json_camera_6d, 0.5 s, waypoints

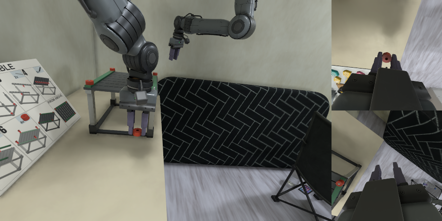R 50 -356 1008, -20 79 58, 67 -32 67, 36. L -85 57 447, -12 91 40, 99 10 6, 27. Base. Camera 381, 12 -91 -40
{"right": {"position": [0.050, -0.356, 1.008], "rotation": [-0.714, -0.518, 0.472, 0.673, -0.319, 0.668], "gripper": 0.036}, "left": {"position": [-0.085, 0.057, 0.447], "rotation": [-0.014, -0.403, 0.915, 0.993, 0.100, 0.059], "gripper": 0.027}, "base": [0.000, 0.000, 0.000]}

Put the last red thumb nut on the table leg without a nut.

{"right": {"position": [0.050, -0.356, 1.008], "rotation": [-0.715, -0.516, 0.471, 0.671, -0.320, 0.669], "gripper": 0.036}, "left": {"position": [-0.068, -0.051, 0.493], "rotation": [-0.715, -0.353, 0.604, 0.691, -0.218, 0.690], "gripper": 0.019}, "base": [0.000, 0.000, 0.000]}
